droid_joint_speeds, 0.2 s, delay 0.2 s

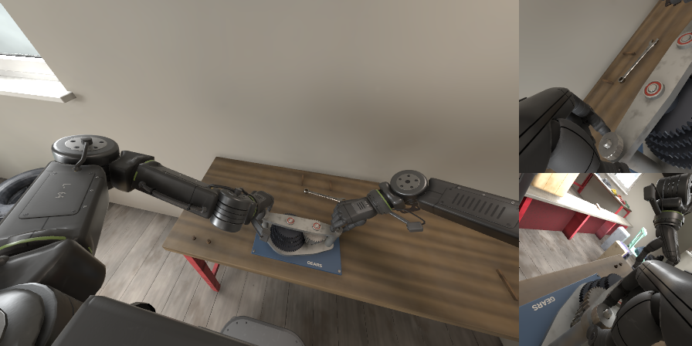R joints 87 55 -108 101 138 -58 -90, 417 -145 941, -8 21 -98, -36 91 22, 8, tips 14 26 103, 12 57 105, 6 37 60, -8 34 53, -18 33 48. L joints 84 45 -108 137 27 -71 87, 413 70 945, 9 -4 -99, -93 35 -10, 20, tips 13 -16 105, 13 -60 106, 6 -36 62, -8 -33 55, -18 -33 50. Torso joints 754. Base. Camera 132 19 1425, 67 16 -72, 23 -97 0

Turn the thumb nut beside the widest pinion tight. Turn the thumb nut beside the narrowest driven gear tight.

[0.11, -0.25, -0.04, -0.06, -0.21, -0.34, -0.22, 0.73, -0.002, -0.007, 0.002, -0.002, 0.005, 0.000, 0.000, 0.000, 0.000, 0.000, 0.000, 0.000, 0.000, 0.000, 0.000, 0.22, -0.10, -0.21, -0.03, 0.13, 0.02, 0.30, 0.89, 0.001, -0.029, 0.000, 0.000, 0.035, 0.000, 0.000, 0.000, 0.000, 0.000, 0.000, 0.000, 0.000, 0.000, 0.000, 0.005, 0.000, 0.000, 0.00]
